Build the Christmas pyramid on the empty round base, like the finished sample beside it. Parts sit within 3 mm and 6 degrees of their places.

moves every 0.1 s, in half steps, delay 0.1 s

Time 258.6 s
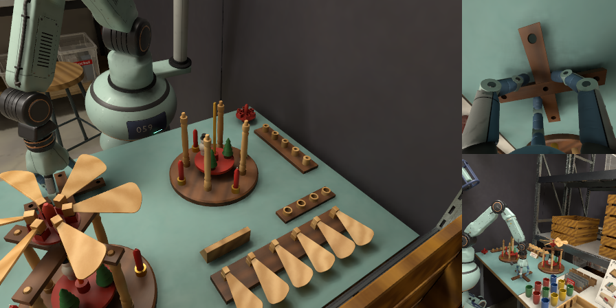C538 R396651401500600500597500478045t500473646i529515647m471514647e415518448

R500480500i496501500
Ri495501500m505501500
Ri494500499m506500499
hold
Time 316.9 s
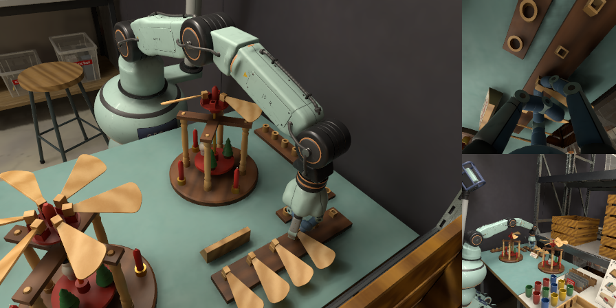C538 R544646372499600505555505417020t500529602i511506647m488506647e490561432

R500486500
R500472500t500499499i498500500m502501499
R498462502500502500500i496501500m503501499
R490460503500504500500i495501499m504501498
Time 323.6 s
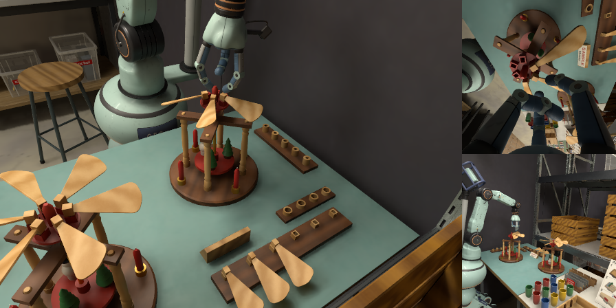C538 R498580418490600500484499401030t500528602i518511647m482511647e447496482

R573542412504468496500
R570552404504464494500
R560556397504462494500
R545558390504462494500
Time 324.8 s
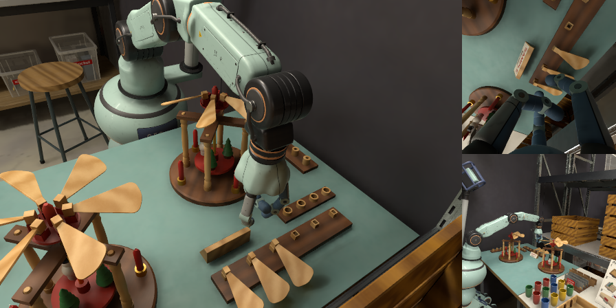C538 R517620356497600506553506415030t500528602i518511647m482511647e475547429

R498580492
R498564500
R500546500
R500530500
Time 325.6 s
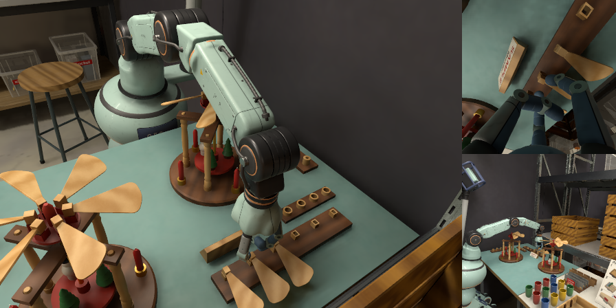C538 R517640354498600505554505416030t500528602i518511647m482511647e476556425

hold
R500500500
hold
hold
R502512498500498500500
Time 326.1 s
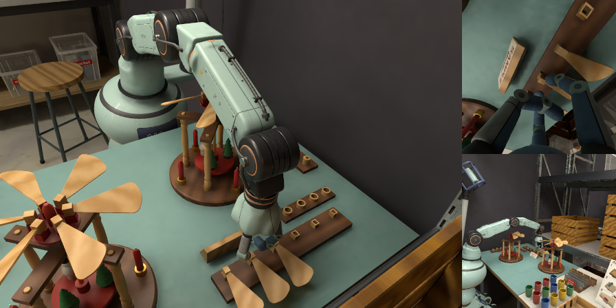C538 R517640354498600505554505416030t500528602i518511647m482511647e476556425

R502524496
R502530498
R500526500
R500516500
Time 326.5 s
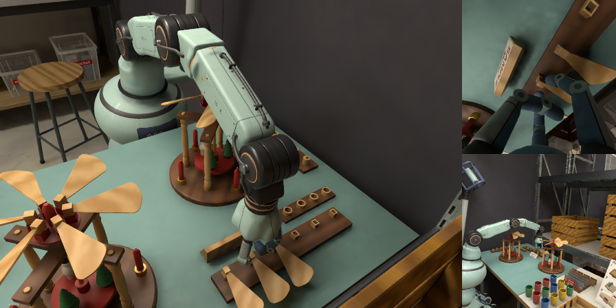C538 R517644354498600505555505417030t500528602i518511647m482511647e476559424

hold
hold
hold
R500502502
R498504502
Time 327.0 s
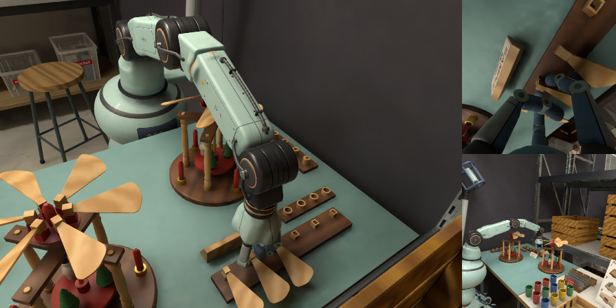C538 R517646354498600505555505416030t500528602i518511647m482511647e476560424

hold
hold
hold
Ri492495500m508495500
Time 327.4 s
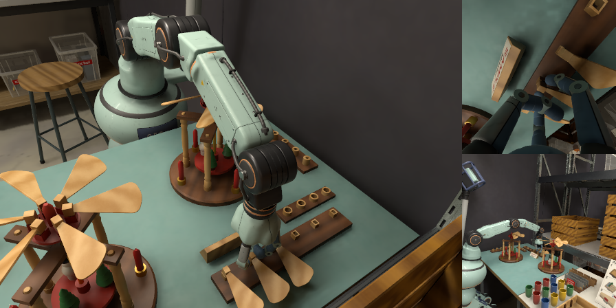C538 R517646354498600505555505416030t500528602i518511647m482511647e476560424

hold
hold
hold
Ri495498498m506497498
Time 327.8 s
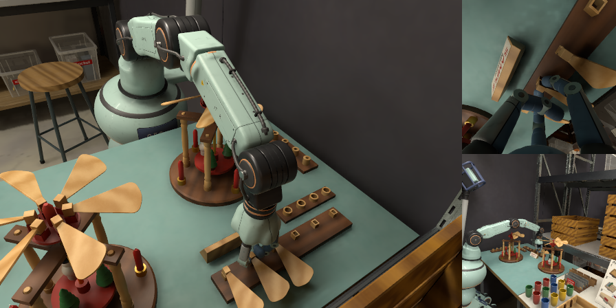C538 R517646354498600505555505416022t500528602i513507648m487507648e476560424

Ri493498496m508497497
Ri491497495m510496496
Ri490497494m511496495
Ri489498494m513497494
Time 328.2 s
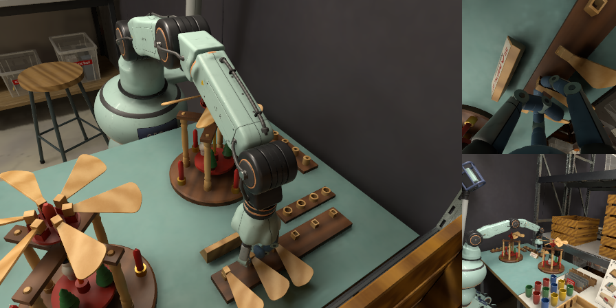C538 R517646354498600505555505416020t500528602i512505647m488505647e476560424

Ri487499494m514498493
R500500500
hold
R500498500
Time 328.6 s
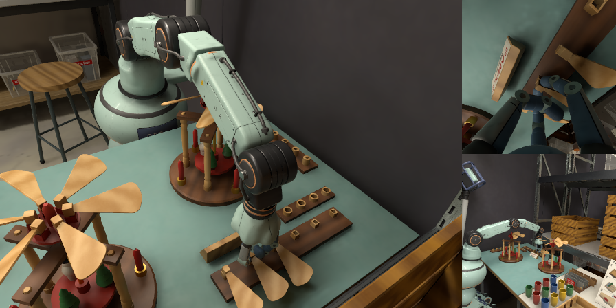C538 R517646354498600505555505416019t500528602i512505646m489505647e476560424

R500488500t500500498i497502500m502502499
R500474500i496502501m502503500
R500456500t500500499i494503500m504504499
R500440504500498500500i492502499m506503499
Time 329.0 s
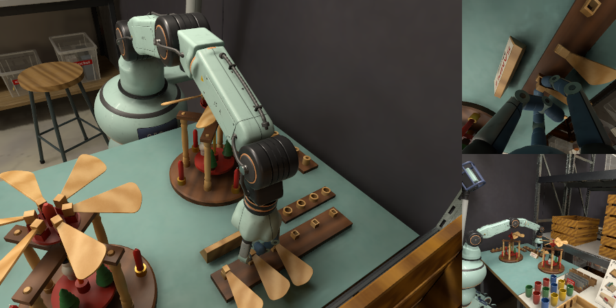C538 R517643354498600505555505416021t500528600i512507648m488507647e476558424

R495416520500490500500t500500501i490500496m508501497
R492398538500480500500t500500502i489497495m510497496
R486394559502470498500
R481400577502460498500
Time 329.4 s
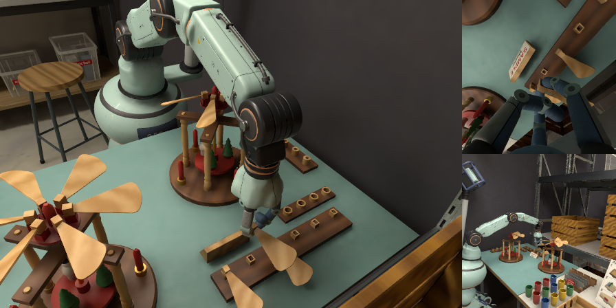C538 R515623359498600504563504423022t500528602i511508648m488509648e474545429

R477408591502454498500
R474416601502450498500
R474420605504448498500i498497497m504497498
R474424603504448498500i497496496m505495497
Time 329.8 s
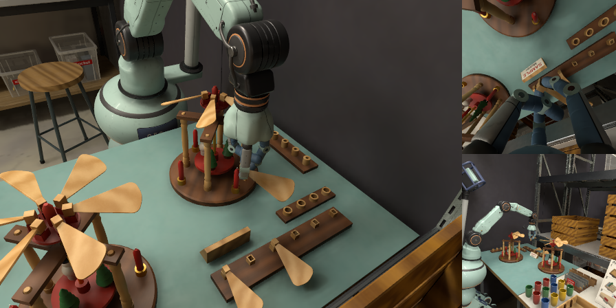C538 R510604379499600504586503449021t500528603i511507648m488508648e467520446

R476424601502446498500i497496496m507495496
R474422603502446498500i495497495m510496495
R474422605504446500500i493499496m511498495
R474424603504448500500i490501497m511500495
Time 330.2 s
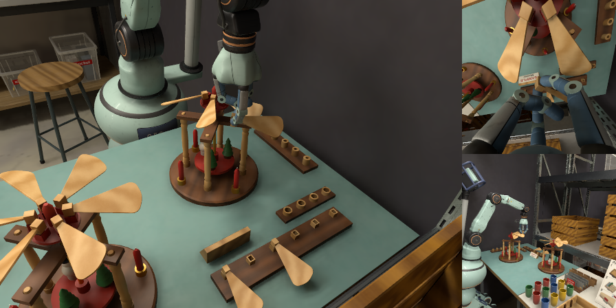C538 R505587401499600504599501486019t500528603i513503645m489503646e457504465

R476428603504448498500
R476438599504450498500
R479460583502456498500
R484484563502466498500
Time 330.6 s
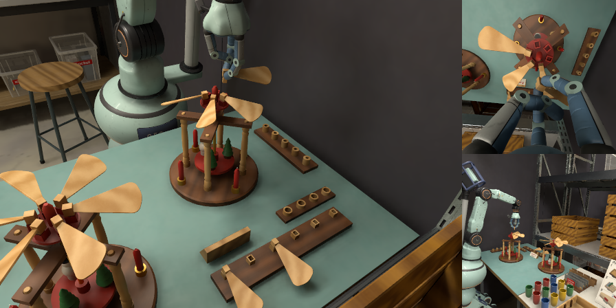C538 R499573423499600504597500523019t500528603i513505647m490504646e445495484

R492516538502478500500
R497540518502490500500
R500548506
R500544500502500500500
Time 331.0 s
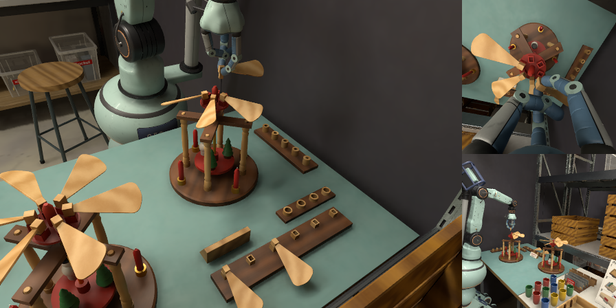C538 R498577430499600505593499537019t500528603i513505647m490504646e440494490

R502534498
R504522496
R504512498
R502506498
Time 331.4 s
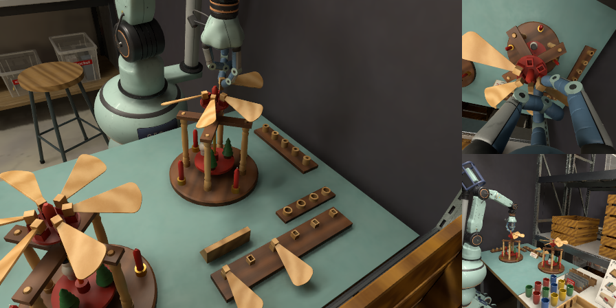C538 R498584430499600505593499536019t500528603i513505647m490504646e442494488

hold
hold
R500500500
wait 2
R502500500502494498500
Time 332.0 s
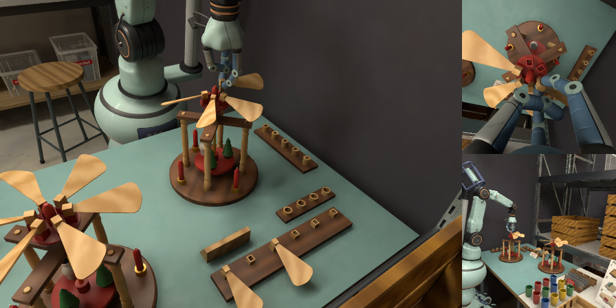C538 R498584430499600505593499536019t500528603i513505647m490504646e442494487

R502502498504490494500
R502504498506488492500
R502504498506490492500
R504504498504494494500
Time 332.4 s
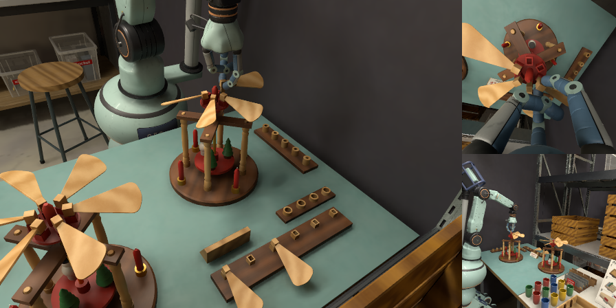C538 R499585430503600509590494543019t500528603i513505647m490504646e443495487

R504506498
R504508498
R504508498
R502506500
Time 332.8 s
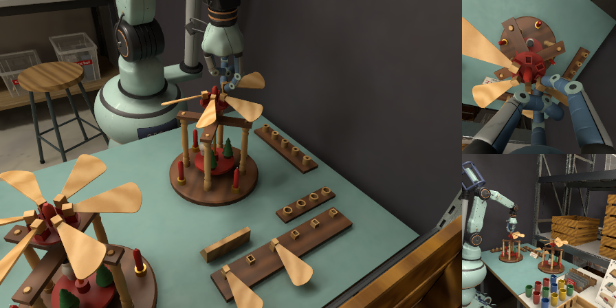C538 R500586429505599510589491544019t500528603i513505647m490504646e443495486

R498504502
hold
R500502500i494501500m500503501
Ri491501500m499504502
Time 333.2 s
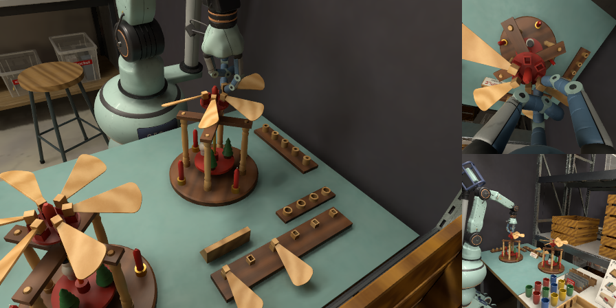C538 R500587429505599510589491544019t500528603i513505647m490504646e444495486

Ri489501499m500505502
Ri487500497m503504501
Rt500500498i488498494m508501498
Ri492497494m513498495
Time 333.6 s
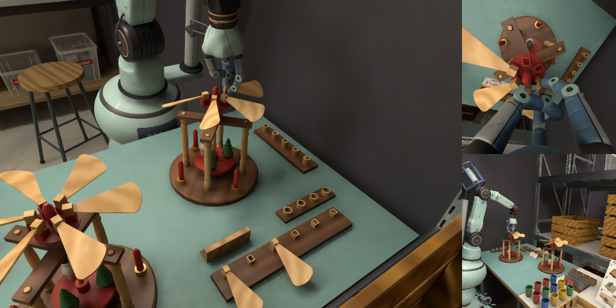C538 R500587429505599510589491544022t500528603i508508648m484509650e444495485

hold
R498502500500500498500
R496506498500500492500
R496508498501502488500
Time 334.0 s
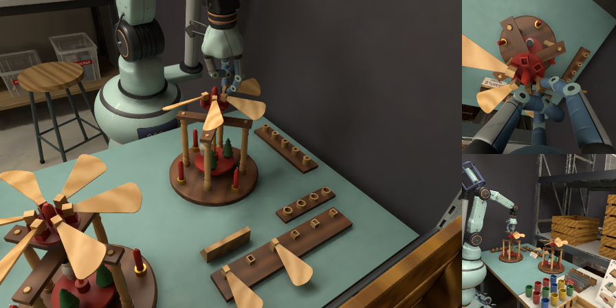C538 R500587429506599510589490544021t500528601i510506647m487508649e444495486

R496510500501502488500
R496506500500502492500t500500502i500499500
hold
Ri500498500
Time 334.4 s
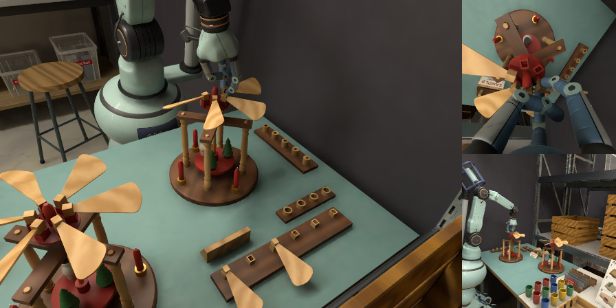C538 R499589429513599510589484543021t500528602i512506647m488508648e442494487

Ri495498498
Rt500500499i490498496
Ri486499494
R500502500500500498500
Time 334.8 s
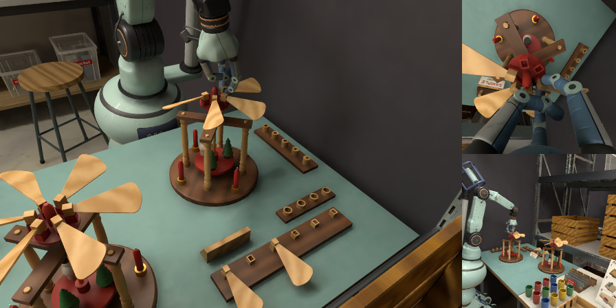C538 R499589429513599510589484543021t500528602i514505648m491508647e442494487

R500502498502500492500
R498502496505502488500t500500501i496500499
R498504496505510488500i494500499
R500506498502516492500i492501498
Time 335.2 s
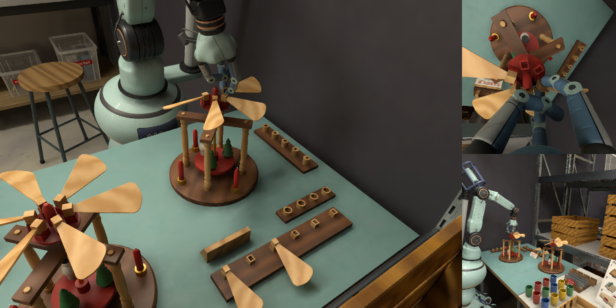C538 R499589428519597512588478541021t500528602i513506648m490508648e442494487

R500504498500514498500i488501496
R500502498500512500500i486500494
R500502498500512500500t500500499i483499492
R500502498500510500500
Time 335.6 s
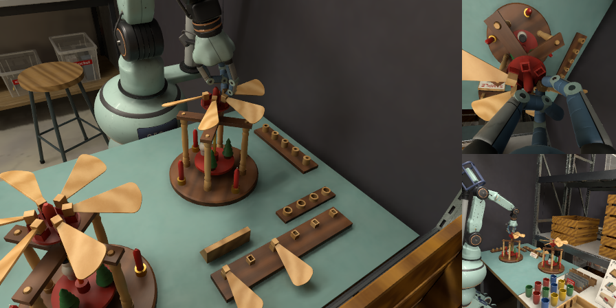C538 R499590428522597511592475531021t500528603i512507648m489509648e441494488

R500500500500506500500
hold
hold
Rt500500501i503502500m502500499
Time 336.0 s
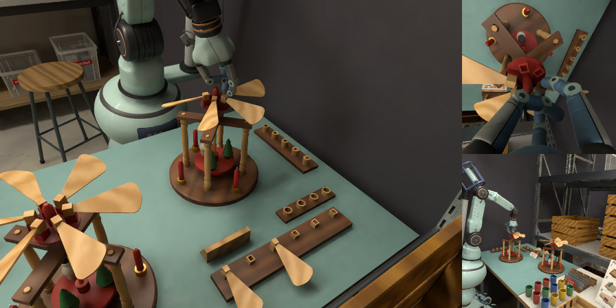C538 R499590428523597510593475527021t500528602i510507647m487509649e441494489

Ri509505499m494504500
Rm491505500
Ri508505498m489506500
Ri504502500m497501500
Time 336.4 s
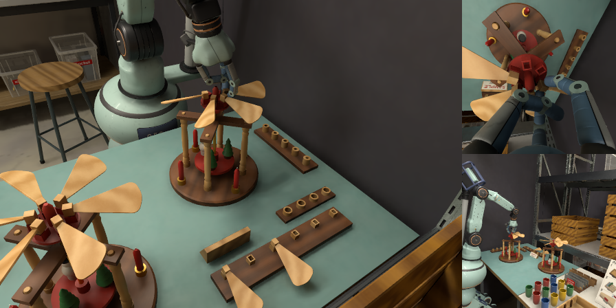C538 R499590428523597510593475528030t500528603i517510646m482512649e441494489

Ri500500501m502498500
Ri498499502m505497500
Ri497498501
hold
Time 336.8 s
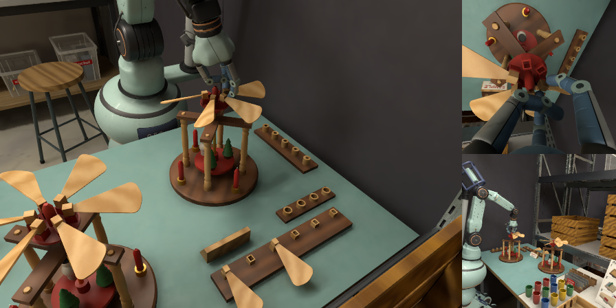C538 R499590428523597510593475528031t500528603i519511647m482512649e441494489

Rm501499499
Ri501500500m500499499
Ri501500500
R500498500
R500484500m499500499
R500466500
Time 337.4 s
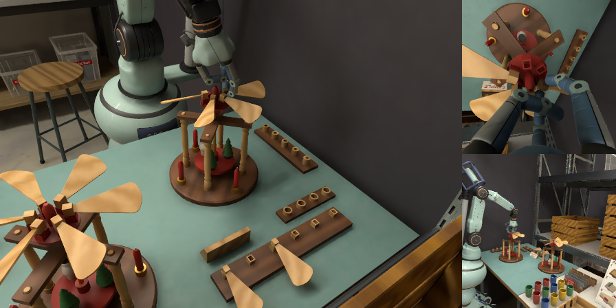C538 R499590428523597510593475528029t500528603i518510647m483510648e441494489

R500456494500502502500
R501456484500508502500
R503474456504518506500
R504494428506530508500
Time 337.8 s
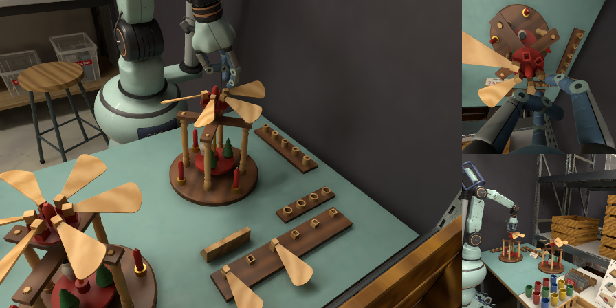C538 R499582426522597509594476525030t500528603i518510647m482510647e440494490

R508520398505542512500
R509538380507552514500
R509548376505556514500
R507552374503556514500
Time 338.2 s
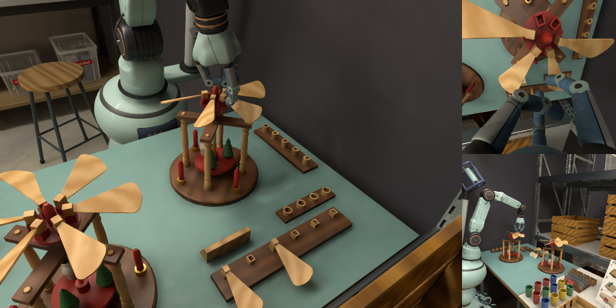C538 R500584406516598509599484495030t500528603i518510647m482510647e449499474

R510554372501556514500
R510554370501556516500
R510554372499556514500
R509556374497556514500
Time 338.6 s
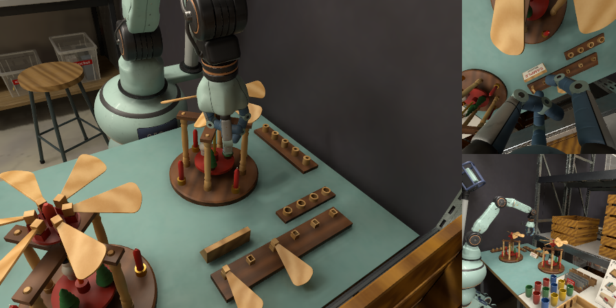C538 R502596379508599508590496456030t500528603i518510647m482510647e459513450

R507566378497554514500
R509576388495550512500
R507588410496540508500
R504594438496528506500
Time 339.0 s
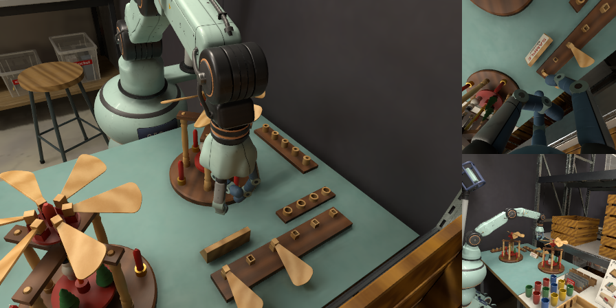C538 R503610353500600506565504424030t500528603i518510647m482510647e467539429

R502592468
R503586488498504500500
R502568496
R500552498
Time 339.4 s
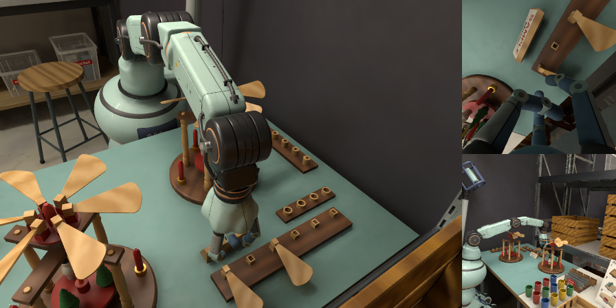C538 R504629345498600505555505417030t500528603i518510647m482510647e469558421

R500536500
R500522500
R500512500
R500506500
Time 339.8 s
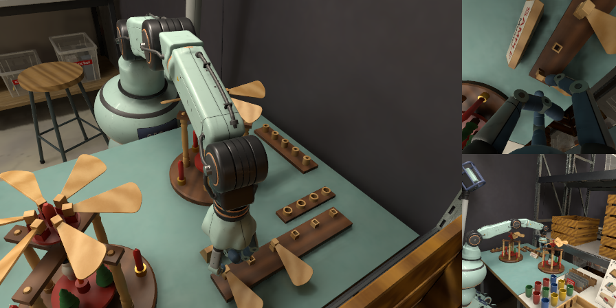C538 R504638345498600504555504417030t500528603i518510647m482510647e469560420

hold
hold
hold
R500508502
